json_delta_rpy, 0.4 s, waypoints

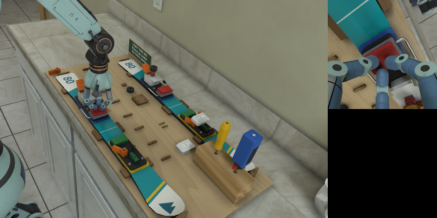R 355 -9 78, 0 1 -100, -46 89 1, 10, tips 0 -14 146, 11 6 145, -11 6 145. Base. Camera -25 -763 750, 53 58 -62, 80 -59 13

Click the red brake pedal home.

{"arm": {"position": {"x": -0.1, "y": 0.0, "z": -8.2}, "thumb": {"thumb_x": 0.0, "thumb_y": 21.6, "thumb_z": -12.6}, "index": {"index_x": -25.5, "index_y": -14.9, "index_z": -18.4}, "middle": {"middle_x": 25.8, "middle_y": -15.0, "middle_z": -19.4}}, "base": {"forward": 0.0, "left": -0.1, "turn_left": 0.0}}
